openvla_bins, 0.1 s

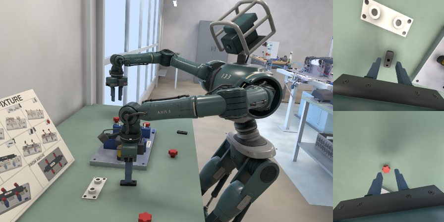R -275 -68 1453, -7 96 28, 71 -15 69, 34. L -123 207 863, -7 96 27, -7 -28 96, 41. Base. Camera 482, 7 -96 -28

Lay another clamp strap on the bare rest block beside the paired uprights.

137 126 135 128 123 127 93 128 133 129 128 128 128 95 128 128 128
